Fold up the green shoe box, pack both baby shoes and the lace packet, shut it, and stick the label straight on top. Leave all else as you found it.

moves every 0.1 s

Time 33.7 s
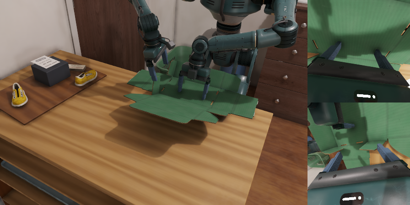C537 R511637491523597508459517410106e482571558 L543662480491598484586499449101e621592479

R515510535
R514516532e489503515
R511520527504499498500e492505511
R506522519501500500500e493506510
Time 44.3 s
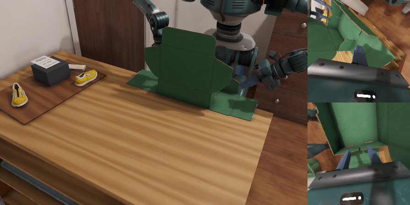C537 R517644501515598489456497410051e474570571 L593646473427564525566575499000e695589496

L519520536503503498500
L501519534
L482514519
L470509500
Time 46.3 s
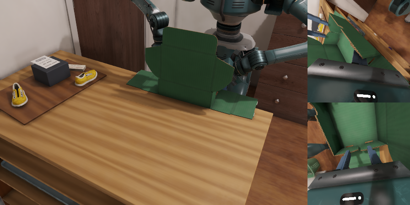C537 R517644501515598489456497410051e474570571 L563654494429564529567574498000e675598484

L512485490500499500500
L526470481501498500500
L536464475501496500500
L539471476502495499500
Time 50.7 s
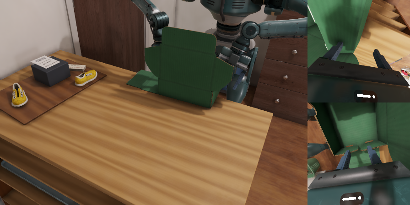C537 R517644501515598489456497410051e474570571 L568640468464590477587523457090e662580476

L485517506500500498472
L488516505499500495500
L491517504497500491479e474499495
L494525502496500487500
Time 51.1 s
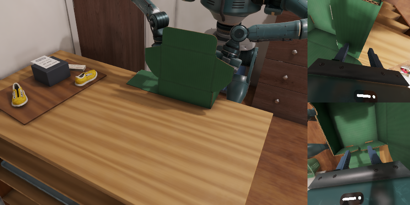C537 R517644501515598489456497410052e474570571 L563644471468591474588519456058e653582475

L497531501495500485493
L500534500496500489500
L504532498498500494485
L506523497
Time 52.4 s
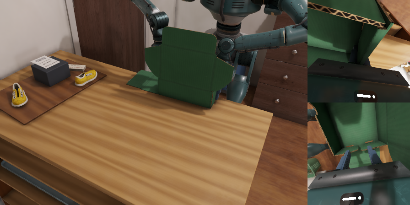C537 R517644501515598490456497410051e474570571 L565659470485593467590499456008e644586474

L501503496499500502509
L502508495498500503500
L502511494496500503500
L503515493496500503509
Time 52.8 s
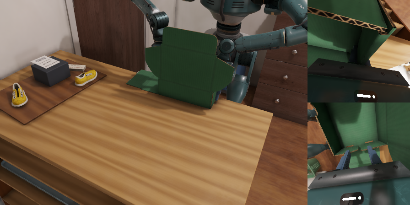C537 R517644501515598489456497410051e474570570 L565660469483591463590499456009e645587475

L504519493496500503500
L504522492495500503500
L505522493
L505522493
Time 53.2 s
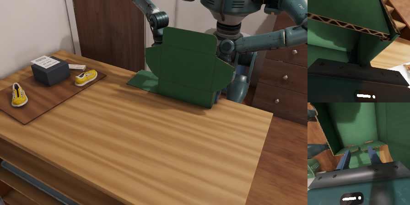C537 R517643501515598489456497410051e474570570 L565660469481590461590500456010e645587475

hold
hold
L506524493
L506525492
hold
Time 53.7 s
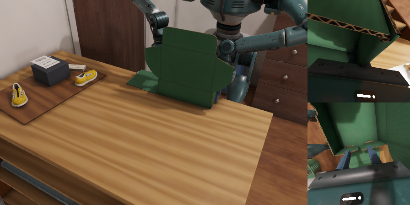C537 R517643501515598489456497410051e474570570 L565660469481590461590500456010e645587475

L506525492497500501510
L506526492497500501505
hold
hold
hold
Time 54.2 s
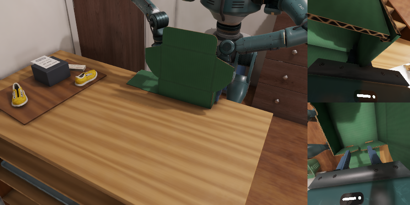C537 R517643501515598489456497410051e474570570 L565660469481590462590501456015e645588475

hold
L507527492
L507528492
hold
R498514500
hold
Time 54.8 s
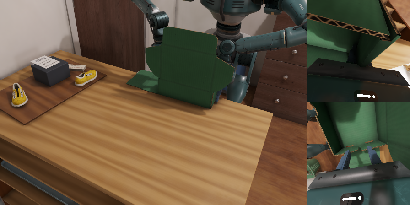C537 R517643502515598489456497410051e474570570 L565661469481591462590501456015e645588475

hold
hold
R494496502500497500497 L506524492496500501494
R488480505499492499489 L505520492496500501485
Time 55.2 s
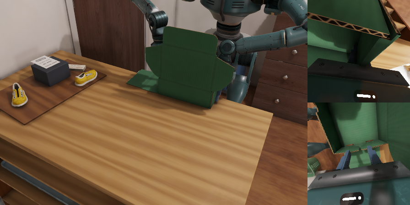C537 R515642503516598490458497409046e473570571 L565661469481591463590501456009e645588475

R482479509492484498500 L504516492
R479490516487477497490 L503512493
R477500521485474496500e483507549 L503512493495500501500
R476501521485474496491
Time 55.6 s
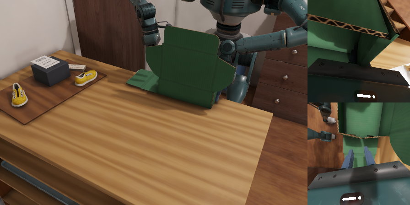C537 R507637510525595479488481403027e467571588 L565661469481591462590501456009e646588475

R477501521484474496500 L503512493
R477503522484474496492
R477506523483474496500
R477510523482475497494
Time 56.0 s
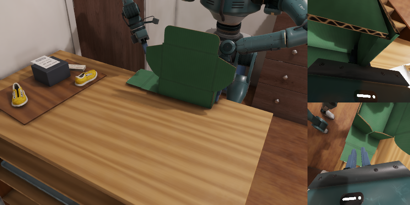C537 R497638520538587468521458412011e465576608 L565661469480590462590501456009e646587475

R475517523479477498500
R475524524477479498500
R475530524476481498500
R476533523476483499492
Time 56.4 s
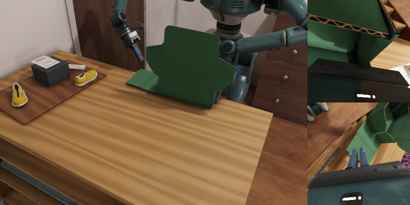C537 R488646530550575456540435435008e467580624 L565661469480590462590501456009e646587475

R479536519479485500500
R485538514483488500500
R498535504489493500500
R510529496
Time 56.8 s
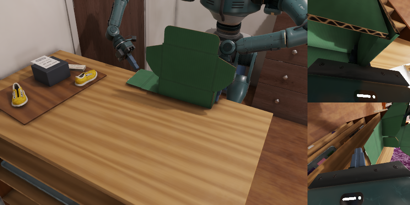C537 R483662536558562448549422461000e468586625 L565661469480590462590501456009e646587475

R518511490
R519495489
R513481489
R505476488
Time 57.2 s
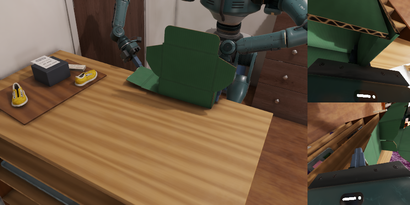C537 R489659532558563448549422461000e468587624 L565661469480590462590501456009e646587475

R495481477
R487491466
R484498460
R485498459500499501513
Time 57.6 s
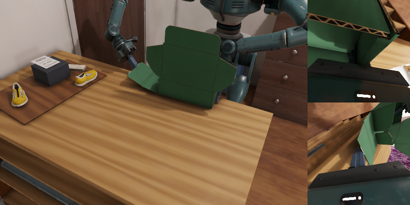C537 R484655519558563448549422461000e466588616 L565661469481591462590501457009e646587475

R496490465501500505500
R509483473501501509500
R512485485501501508500
R507495493
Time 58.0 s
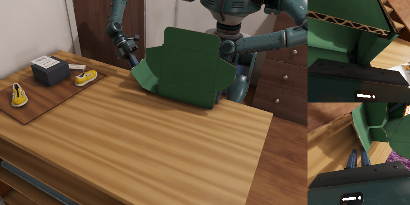C537 R485649511552568448556427460013e466586609 L565661468482590461591500458009e645587475

R502501497
hold
R503501498500500501516
R511494494501500507500
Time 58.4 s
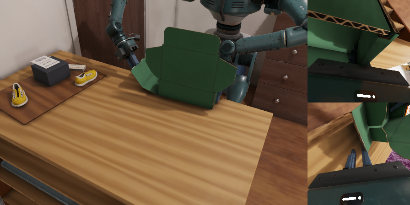C537 R485649510551569448556428459018e465586609 L566661468482591461591500458009e646587475

R520485490502500514526
R526479487502500519500
R524479487503499521524
R523480487503499521500e501476477 Le503506501
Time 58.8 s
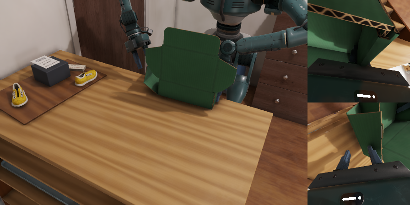C537 R495640506530582452574448457057e465579605 L566661468482591462591501458009e646587475

R523482486503499520523e502476473
R523486487503499518500
R522490487503499516523
R522497487503499513500
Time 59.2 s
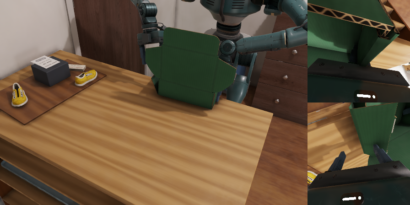C537 R504634501509589456585470457089e466570592 L565661468481591462590500457009e646588475

R522504488503499510509
R520515489
R519524490501500502484
R515524491501500502500
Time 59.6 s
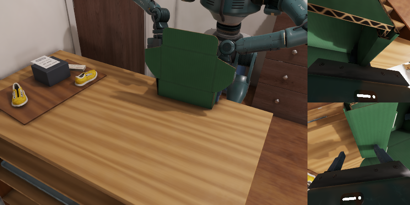C537 R513640497504591458587476457083e469571581 L565661468482590461590499456009e645588475

R512518492502500503474
R509513493503500505500
R508515495504500508482
R506520496506500511500e515499472
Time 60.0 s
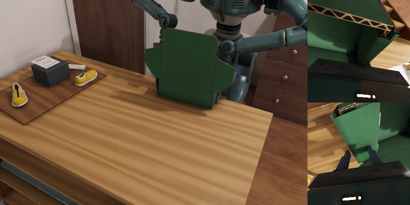C537 R517644494496592461589485456051e473572572 L565661468482591462590499457009e645588475

R503530498508500514494e518503469
R500534500506499511500e515509476
R497531501504500507485e508513486
R495520501e502508496
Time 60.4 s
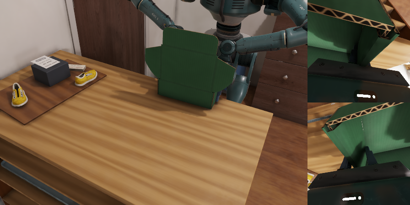C537 R517655494485593467590499456037e478575563 L565661468481590461590500456009e646588475

R494512502501500501478
R492506503
R490505504501500501490
R492505503501501502490
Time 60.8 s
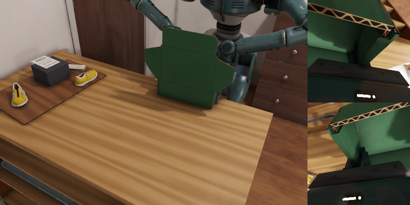C537 R516656495486593466590498457017e477575564 L565661468482591462590499456009e645587475

R492503503502501502491
R493503502502501502493
R495502501502501501495
R495502501501501501495
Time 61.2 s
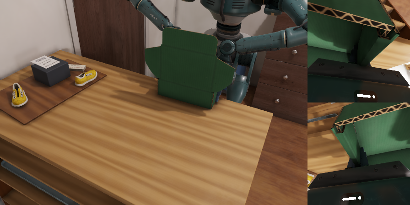C537 R515657495485593467590499456009e477575564 L565661468482591462590499455009e645587475

hold
hold
R494507499500501502509
R493511498498501503500
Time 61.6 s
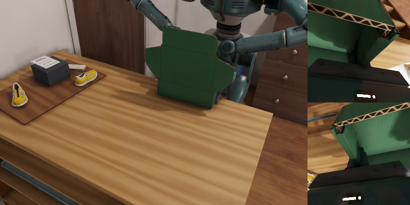C537 R515657495485593466590499456010e477576564 L565661468481590462589499455009e645587475

R493515498497501503509
R492517498497501503500
R492517499497501503500
R492520498496501503500
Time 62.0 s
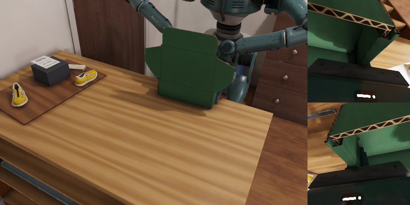C537 R515659495482591461590499457010e477578564 L565660468481590461590500455009e645587475

R492521498497501503500
hold
hold
hold
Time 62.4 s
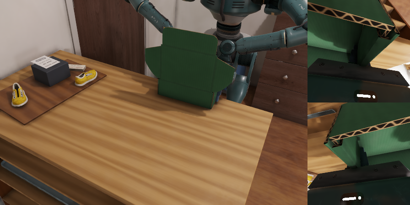C537 R515659494482590461590499456010e477578564 L565661468481590462590500455009e645587475

hold
R494515499498501502507 L502510496498500502507
R496511499 L501508497498500501500
R498506499499500501500e501501499 L501505497499500501500
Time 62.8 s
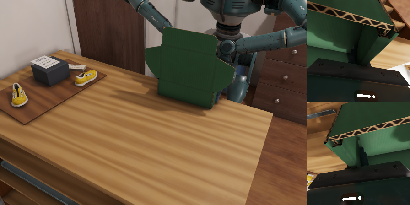C537 R515659494482591461590499456009e477578564 L565660469482591462590500456009e645587475

R499501498500500500500e501495498 L500502497499500500500
R499493498e500492499 L500494497
R499486498e497493503 L501487498
R499486499e498493504 L500487499
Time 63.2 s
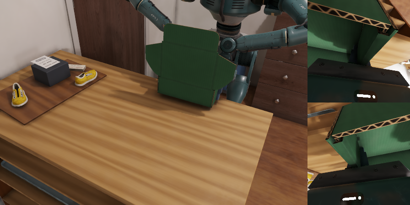C537 R515655494483591461590499457009e477576565 L565657468481590461590500456009e646586474

hold
hold
hold
hold
L501501500 B500497503
